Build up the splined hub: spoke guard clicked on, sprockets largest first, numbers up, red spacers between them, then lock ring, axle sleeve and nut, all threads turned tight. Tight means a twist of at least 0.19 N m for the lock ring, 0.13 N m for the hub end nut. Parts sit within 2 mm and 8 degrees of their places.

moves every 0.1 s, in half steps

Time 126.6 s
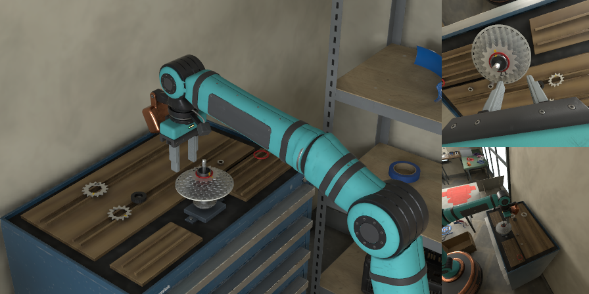C532 R475741616497600503437500422049

R395516523505454509500
R394520524506454508500
R394524522504454507500
R395526523505454509500
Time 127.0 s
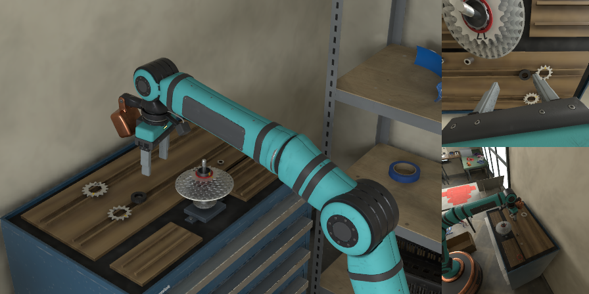C532 R459744619492600504457500410070

R394528523502454510500
R395530521502454510500
R398534521501456510500
R400536522502456510500
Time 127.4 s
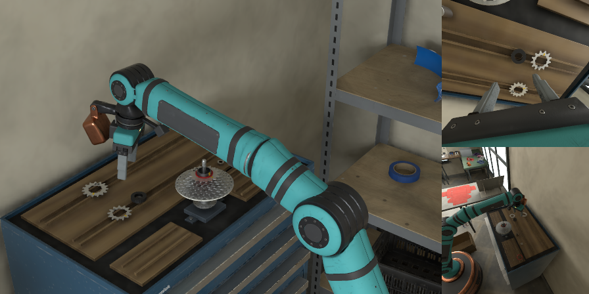C532 R439750624486599502485500401070

R404536521501456510500
R413536518501454508500
R422536516498454508500
R441534511498454510500
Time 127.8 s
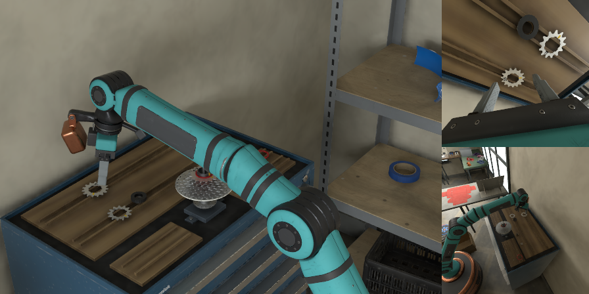C532 R424756628481598498511500401070

R457532507497456510500
R477526504499462508500
R490518500499470506500
R496510499499482504500
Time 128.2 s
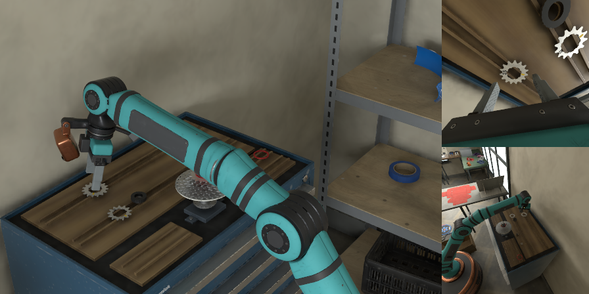C532 R418761629478597493532500405070

hold
hold
hold
hold
R503506497
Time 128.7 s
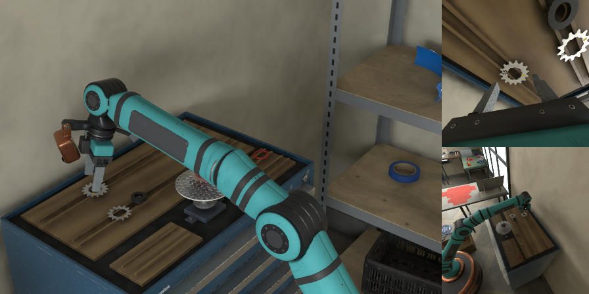C532 R418762629478597491537500407070

R503516497
R501526496
R501530496
R501526496
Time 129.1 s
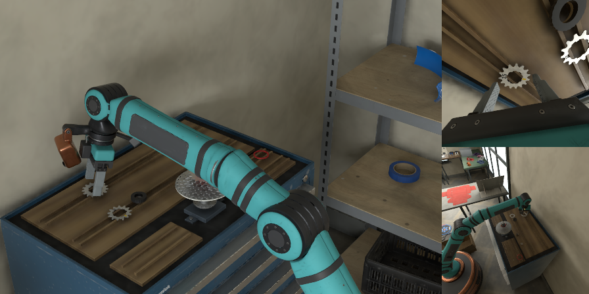C532 R418766629478597491537500407070

R503518497
R501508498
hold
hold
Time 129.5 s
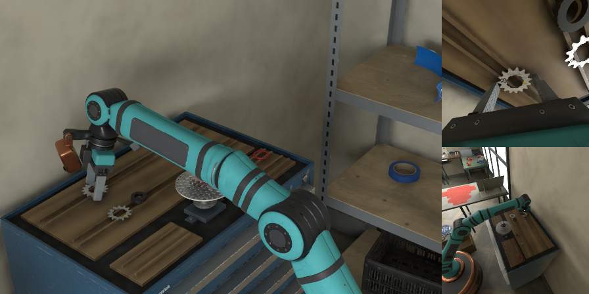C532 R418769629478597491537500407070

R501498496500500500460
R503496497500500500460
R503496497500500500460
R503496499502500501490
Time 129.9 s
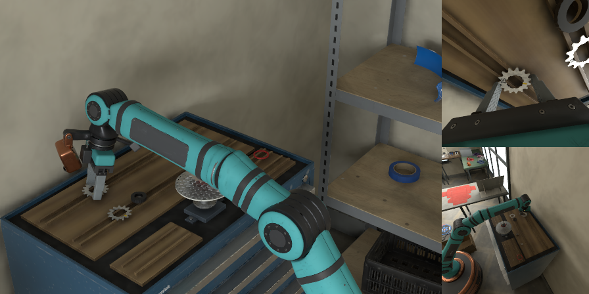C532 R418769629478597491537500407063

R501490498502500501490
R501482496500500500490
R509462495500496500500
R524442493500490500500
